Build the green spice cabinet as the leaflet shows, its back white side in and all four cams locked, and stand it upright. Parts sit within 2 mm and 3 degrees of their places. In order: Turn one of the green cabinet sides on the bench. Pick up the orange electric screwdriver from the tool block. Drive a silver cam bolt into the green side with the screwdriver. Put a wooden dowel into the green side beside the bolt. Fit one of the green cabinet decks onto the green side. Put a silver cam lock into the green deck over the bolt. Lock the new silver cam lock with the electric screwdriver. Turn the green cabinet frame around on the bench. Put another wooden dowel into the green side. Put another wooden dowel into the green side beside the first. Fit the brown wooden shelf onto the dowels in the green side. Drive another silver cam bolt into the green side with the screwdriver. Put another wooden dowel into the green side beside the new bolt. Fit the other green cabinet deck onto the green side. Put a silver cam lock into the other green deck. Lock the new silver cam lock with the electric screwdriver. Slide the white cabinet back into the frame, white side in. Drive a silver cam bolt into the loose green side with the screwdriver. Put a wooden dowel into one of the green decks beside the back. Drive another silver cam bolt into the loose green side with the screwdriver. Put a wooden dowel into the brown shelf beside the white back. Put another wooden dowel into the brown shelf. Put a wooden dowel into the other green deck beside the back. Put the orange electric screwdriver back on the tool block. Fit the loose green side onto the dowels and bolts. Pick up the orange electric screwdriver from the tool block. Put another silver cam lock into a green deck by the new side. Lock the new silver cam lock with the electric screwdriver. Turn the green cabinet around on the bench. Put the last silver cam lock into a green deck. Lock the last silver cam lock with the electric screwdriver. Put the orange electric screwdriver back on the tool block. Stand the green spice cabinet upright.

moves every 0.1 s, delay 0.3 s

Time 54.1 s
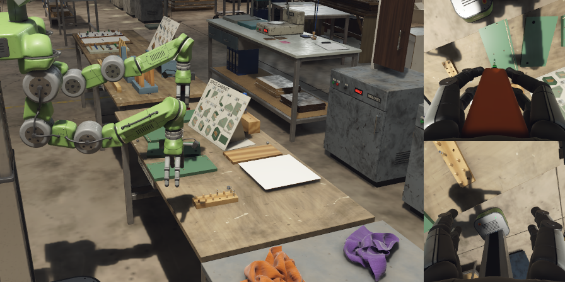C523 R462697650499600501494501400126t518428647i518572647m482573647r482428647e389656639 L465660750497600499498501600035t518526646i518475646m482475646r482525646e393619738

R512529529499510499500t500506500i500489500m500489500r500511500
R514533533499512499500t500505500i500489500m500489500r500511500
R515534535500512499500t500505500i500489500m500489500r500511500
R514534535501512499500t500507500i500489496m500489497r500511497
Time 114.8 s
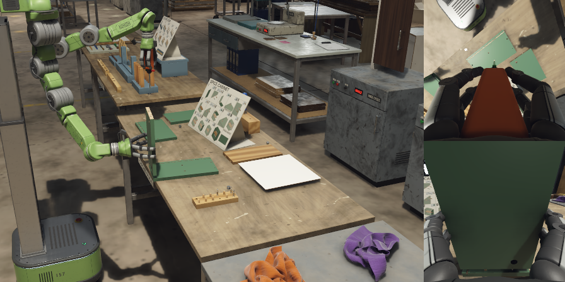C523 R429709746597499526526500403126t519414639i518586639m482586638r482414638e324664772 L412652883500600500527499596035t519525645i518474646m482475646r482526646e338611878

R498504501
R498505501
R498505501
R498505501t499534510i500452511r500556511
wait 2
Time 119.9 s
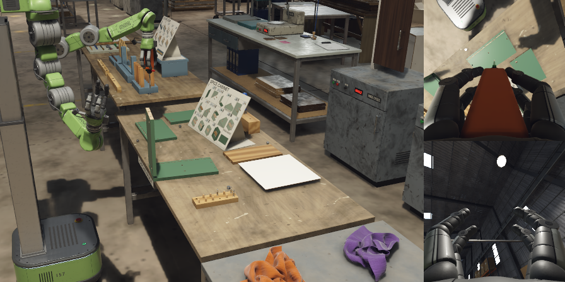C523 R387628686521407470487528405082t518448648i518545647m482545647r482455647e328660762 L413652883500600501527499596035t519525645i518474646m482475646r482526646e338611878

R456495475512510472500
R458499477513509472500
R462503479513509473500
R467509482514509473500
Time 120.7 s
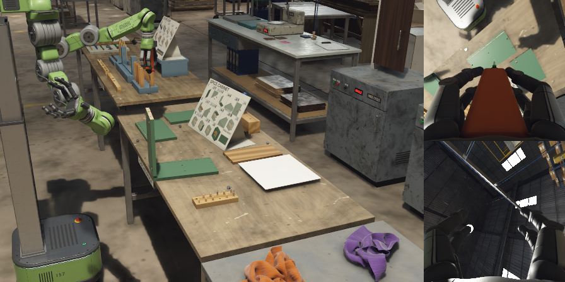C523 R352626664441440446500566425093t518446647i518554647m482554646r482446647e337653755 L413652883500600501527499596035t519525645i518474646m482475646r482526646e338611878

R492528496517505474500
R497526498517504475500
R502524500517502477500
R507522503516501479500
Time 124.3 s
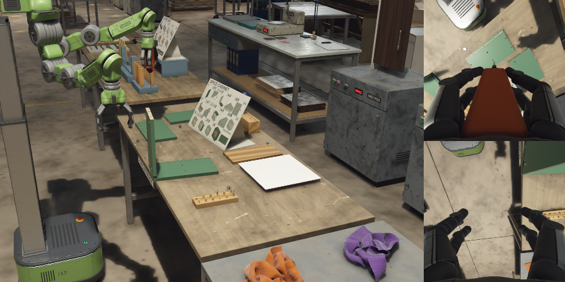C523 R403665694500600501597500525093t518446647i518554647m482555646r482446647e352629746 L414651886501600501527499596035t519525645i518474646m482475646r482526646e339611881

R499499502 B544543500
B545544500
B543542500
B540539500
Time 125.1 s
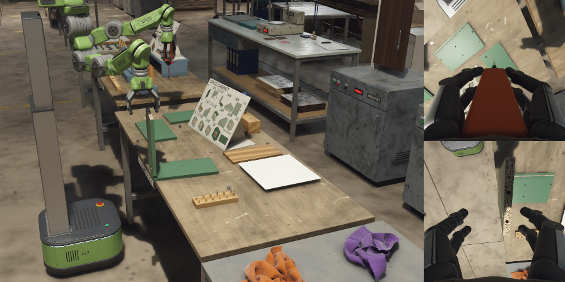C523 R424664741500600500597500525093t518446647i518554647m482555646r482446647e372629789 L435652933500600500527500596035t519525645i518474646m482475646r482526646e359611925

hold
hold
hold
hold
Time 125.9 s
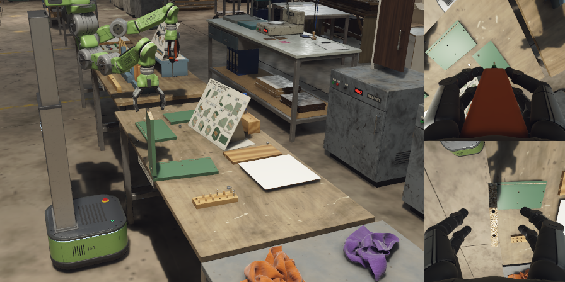C523 R428665749500600501597500525093t518446647i518554647m482555646r482446647e378629802 L439651942500600501527499596035t519525645i518474646m482475646r482526646e365611938

hold
hold
Li499543477m499543476r499458478
Li499543477m499543476r499458478
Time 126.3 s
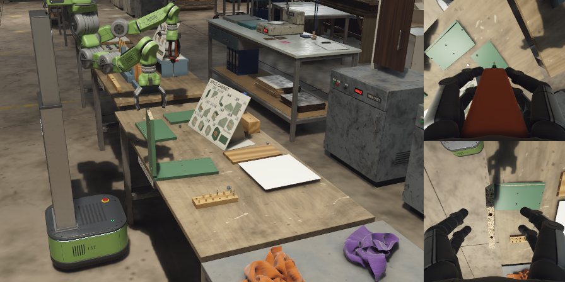C523 R429664752500600500597500525093t518446647i518554647m482555646r482446647e378629803 L440652944500600500527500596035t519525645i518474646m482475646r482526646e365611938

L499499503i499543477m499543476r499458478
R499498503 Li499543477m499543476r499458478
Li499543477m499543476r499458478
Li499543477m499543476r499458478
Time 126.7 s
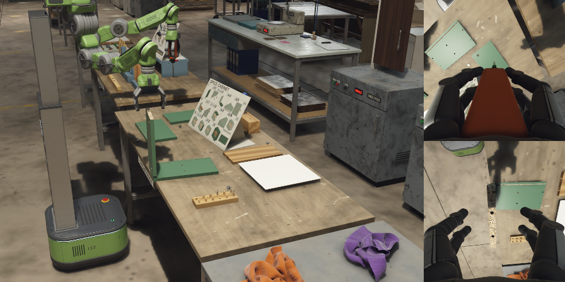C523 R429664750500600500597500525093t518446647i518554647m482555646r482446647e378629802 L440652943500600501527499596035t519525645i518474646m482475646r482526646e365611938

Li499543477m499543476r499458478
R495501499 Li499543477m499543476r499458478
R492502498 Li499543477m499543476r499458478
Li499543477m499543476r499458478
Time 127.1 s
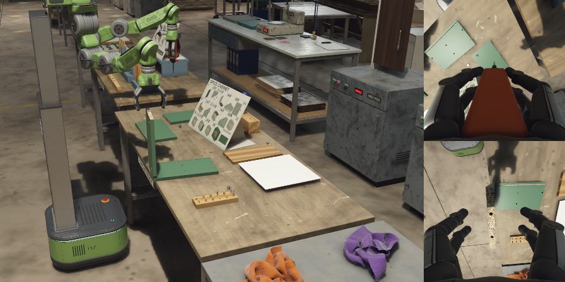C523 R429664751500600500597500525093t518446647i518554647m482555646r482446647e378629803 L440652943500600500527499596035t519525645i518474646m482475646r482526646e365611938

Li499543477m499543476r499458478
Li499543477m499543476r499458478
R498499501 Li499543477m499543476r499458478
Li499543477m499543476r499458478
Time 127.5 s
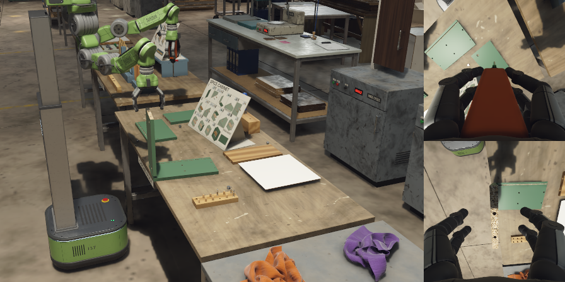C523 R427665750500600500597500525093t518446647i518554647m482555646r482446647e377630802 L440652943500600501527499596035t519525645i518474646m482475646r482526646e365611938

Li499543477m499543476r499458478
Li499543477m499543476r499458478
R498499502 Li499543477m499543476r499458478
Li499543477m499543476r499458478
Li499543477m499543476r499458478
Li499543477m499543476r499458478
Li499543477m499543476r499458478
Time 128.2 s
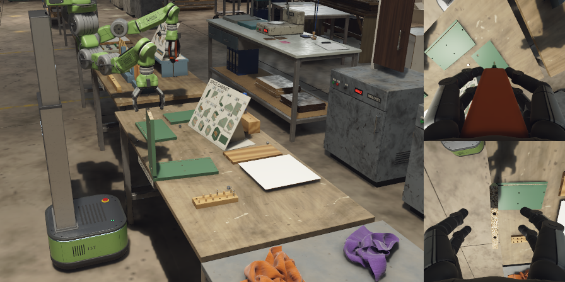C523 R427665751500600500597500525093t518446647i518554647m482555646r482446647e377630803 L440652943500600501527499596035t519525645i518474646m482475646r482526646e365611938

Li499543477m499543476r499458478
Li499543477m499543476r499458478
Li499543477m499543476r499458478
Li499543477m499543476r498458478
Li498543477m499543476r498458478
Li498543477m499543476r498458478
Li498543477m498543476r498458478
R498501500 Li498543477m498543476r498458478
R498506500 Li498543477m498543476r498458478
R498515500e499510501 Li498543477m498543476r498458478
R498524499e498512504 Li498543477m498543476r498458478
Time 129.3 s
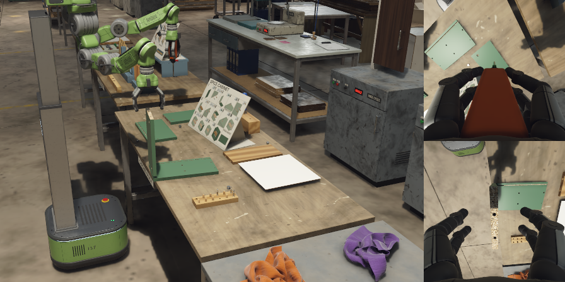C523 R427665751500600500597500525093t518446647i518554647m482555646r482446647e377630803 L440652943500600501527499596035t519525645i518474646m482475646r482526646e365611938

R499530499 Li498543477m498543476r498458478
R499534500499500499500 Li498543477m498543476r498458478
R498535501 Li498543477m498543476r498458478
R498531501 Li498543477m498543476r498458478
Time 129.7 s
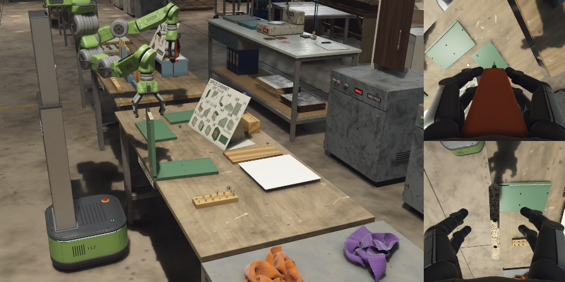C523 R427674750500600500597500525093t518446647i518554647m482555646r482446647e377634803 L440652943500600500527499596035t519525645i518474646m482475646r482526646e365611938

R498524501 Li498543477m498543476r498458478
R498515501 Li498543477m498543476r498458478
R498507501 Li498543477m498543476r498458478
Li498543477m498543476r498458478
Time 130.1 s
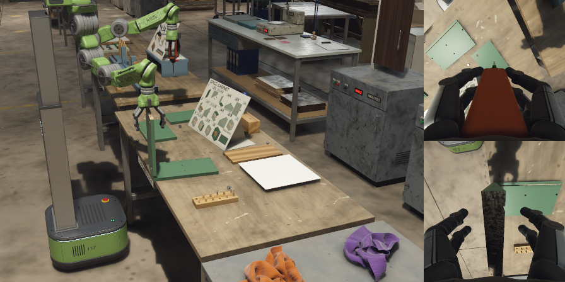C523 R427688750500600500597500525093t518446647i518554647m482555646r482446647e375644805 L440652943500600501527499596035t519525645i518474646m482475646r482526646e365611938

R498500500 Li498543477m498543476r498458478
Li498543477m498543476r498458478
Li498543477m498543476r498458478
R499500501 Li498543477m498543476r498458478
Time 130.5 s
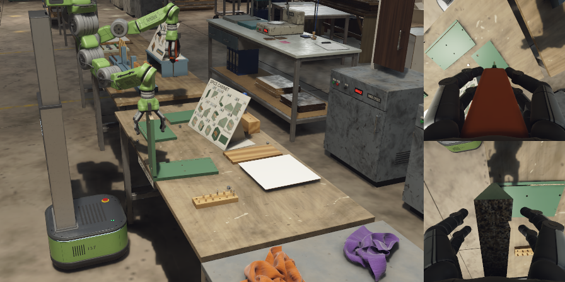C523 R427692750500600500597500525093t518446647i518554647m482555646r482446647e375646805 L440652943500600501527499596035t519525645i518474646m482475646r482526646e365611938

R499502501 Li498543477m498543476r498458478
R499504501 Li498543477m498543476r498458478
R498506501 Li498543477m498543476r498458478
R498506501 Li498543477m498543476r498458478
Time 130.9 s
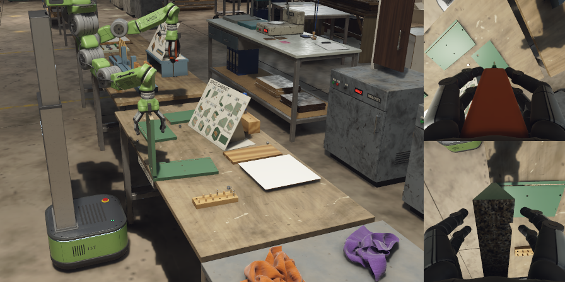C523 R427692750500600499597500525093t518446647i518554647m482555646r482446647e375646805 L440652943500600501527499596035t519525645i518474646m482475646r482526646e365611938

R498506500 Li498543477m498543476r498458478
R498508501 Li498543477m498543476r498458478
R498511501 Li498543477m498543476r498458478
R498513501 Li498543477m498543476r498458478
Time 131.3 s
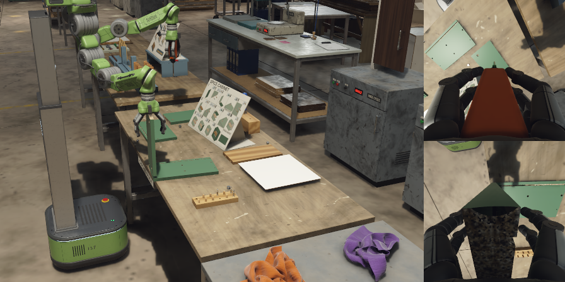C523 R427694750501600499597499525093t518446647i518554647m482555646r482446647e375647805 L440652943500600500527499596035t519525645i518474646m482475646r482526646e365611938

R498515501 Li498543477m498543476r498458478
R497516501 Li498543477m498543476r498458478
R497518501 Li498543477m498543476r498458478
R497520501 Li498543477m498543476r498458478
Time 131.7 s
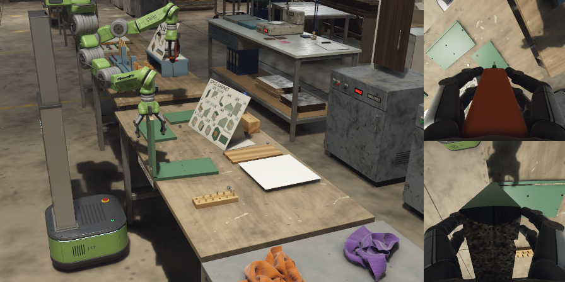C523 R428695750501600499597499525093t518446647i518554647m482555646r482446647e375648805 L439652944500600500527500596035t519525645i518474646m482475646r482526646e365611938

R497521501 Li498543477m498543476r498458478
R497522501 Li498543477m498543476r498458478
R497522501 Li498543477m498543476r498458478
R497522501 Li498543477m498543476r498458478
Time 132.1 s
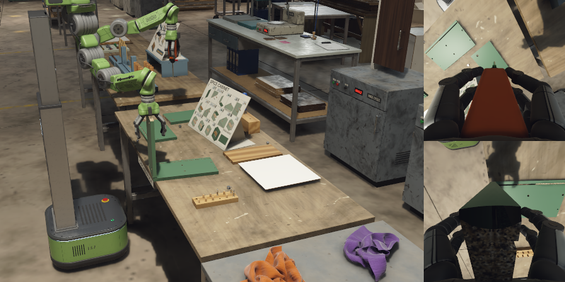C523 R428697750502600498597499525093t518446647i518554647m482555646r482446647e375648805 L439652944501600500527500596035t519525645i518474646m482475646r482526646e365611938

Li498543477m498543476r498458478
Li498543477m498543476r498458478
R496522501 Li498543477m498543476r498458478
Li498543477m498543476r498458478
Li498543477m498543476r498458478
R496524501 Li498543477m498543476r498458478
R496525501 Li498543477m498543476r498458478
R496525501502500502500 Li498543477m498543476r498458478
R496526501 Li498543477m498543476r498458478
Li498543477m498543476r498458478
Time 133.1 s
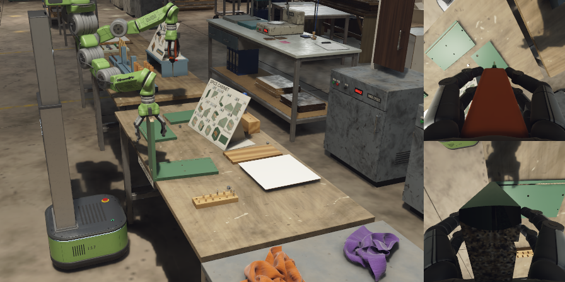C523 R428697750502600498597498525093t518446647i518554647m482555646r482446647e375649805 L439652944501600500527500596035t519525645i518474646m482475646r482526646e366611938

Li498543477m498543476r498458478
Li498543477m498543476r498458478
Li498543477m498543476r498458478
Li498543477m498543476r498458478
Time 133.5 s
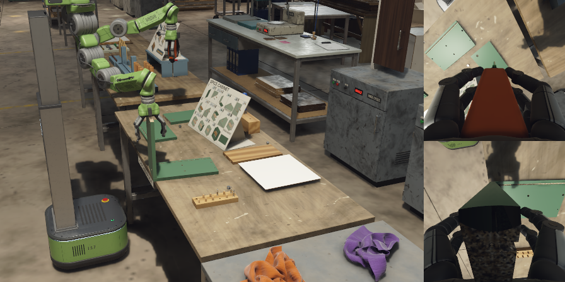C523 R428697750502600498597498525093t518446647i518554647m482555646r482446647e375649805 L439652945501600500527500596035t519525645i518474646m482475646r482526646e366611938

Li498543477m498543476r498458478
R496527502 Li498543477m498543476r498458478
Li498543477m498543476r498458478
Li498543477m498543476r498458478
Lt500469485i498543477m498543476r498458478
Li498543477m498543476r498458478
R496528501 Li498543477m498543476r498458478
Li498543477m498543476r498458478
Li498543477m498543476r498458478
Li498543477m498543476r498458478
Li498543477m498543476r498458478
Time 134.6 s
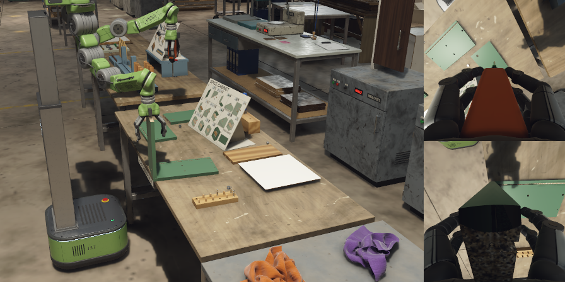C523 R428697750502600498597498525093t518446647i518554647m482555646r482446647e375649805 L439652945501600500527500596035t519525645i518474646m482475646r482526646e366611938

Li498543477m498543476r498458478
R500507498501500501500 Li498543477m498543476r498458478
R498513501 Li498543477m498543476r498458478
R496509501501500502500 Li498543477m498543476r498458478
R493493503 Li498543477m498543476r498458478
R495474502502500502500 Li498543477m498543476r498458478
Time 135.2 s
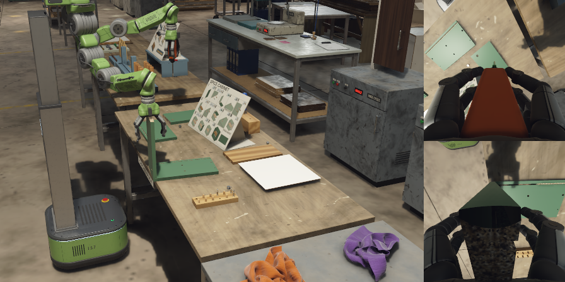C523 R428697750502600499597498525093t518446647i518554647m482555646r482446647e375648805 L439652944501600500527500596035t519525645i518474646m482475646r482526646e366611938

R497457501501500501500 Li498543477m498543476r498458478
R497453502501500501500 Li498543477m498543476r498458478
R496457503501500501500 Li498543477m498543476r498458478
R497466502501500501500 Li498543477m498543476r498458478
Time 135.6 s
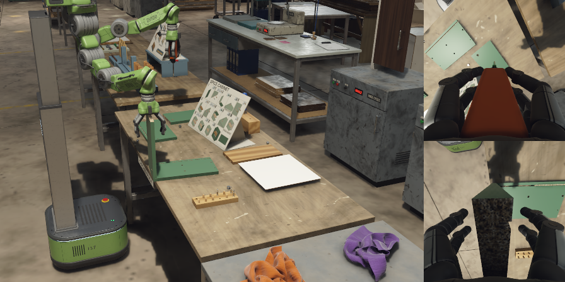C523 R427693750500600500597500525093t518446647i518554647m482555646r482446647e375647805 L440652943500600501527499596035t519525645i518474646m482475646r482526646e365611938

R498478501 Li498543477m498543476r498458478
R499489500 Li498543477m498543476r498458478
R499496500 Li498543477m498543476r498458478
Li498543477m498543476r498458478
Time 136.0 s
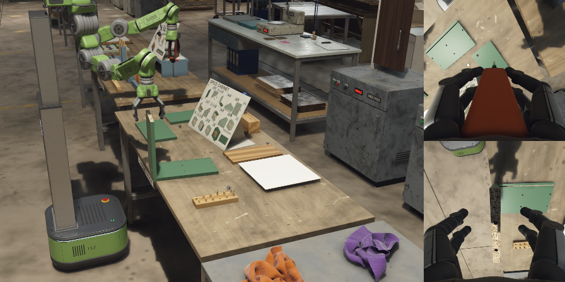C523 R427675751499600501597501525093t518446647i518554647m482555646r482446647e377636803 L440652943500600500527499596035t519525645i518474646m482475646r482526646e365611938

Li498543477m498543476r498458478
Li498543477m498543476r498458478
Li498543477m498543476r498458478
Li498543477m498543476r498458478
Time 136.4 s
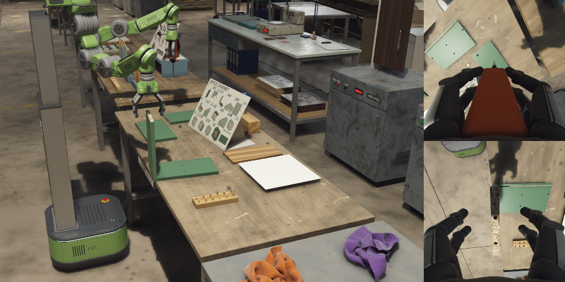C523 R427672750498600502597501525093t518446647i518554647m482555646r482446647e377633803 L440652943500600501527499596035t519525645i518474646m482475646r482526646e365611938

Li498543477m498543476r498458478
Li498543477m498543476r498458478
Li498543477m498543476r498458478
Li498543477m498543476r498458478
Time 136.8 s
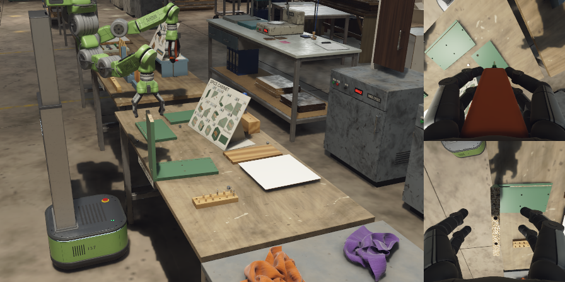C523 R427672751498600502597501525093t518446647i518554647m482555646r482446647e377633803 L440652943500600500527499596035t519525645i518474646m482475646r482526646e365611938

Li498543477m498543476r498458478
Li498543477m498543476r498458478
Li498543477m498543476r498458478
Rt500497500i500503500m500503500r500497500 Li498543477m498543476r498458478
Rt500490501i500509501m500509501r500490501 Li498543477m498543476r498458478
Rt500487501i500516501m500515501r500484501 Li498543477m498543476r498458478
Rt500485499i500516499m500516500r500484499 Li498543477m498543476r498458478
Rt500489499i500510499r500490499 Li498543477m498543476r498458478
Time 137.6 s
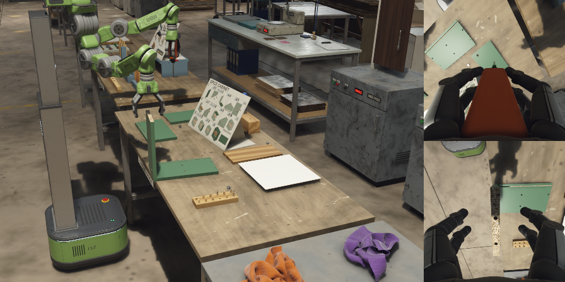C523 R427672750498600502597501525094t518445647i518555647m482555646r482445647e377633803 L440652943500600501527499596035t519525645i518474646m482475646r482526646e365611938

Rt500494499 Li498543477m498543476r498458478
Li498543477m498543476r498458478
Li498543477m498543476r498458478
Li498543477m498543476r498458478
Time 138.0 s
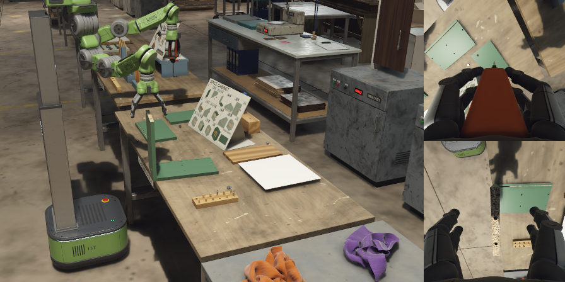C523 R427672750498600502597501525126t518428647i518572647m482573647r482427647e377633803 L440652943500600501527499596035t519525645i518474646m482475646r482526646e365611938

Li498543477m498543476r498458478 B499498501
Li498543477m498543476r498458478 B498494502
Li498543477m498543476r498458478 B497489503
Re501493500 Li498543477m498543476r498458478 B495484504
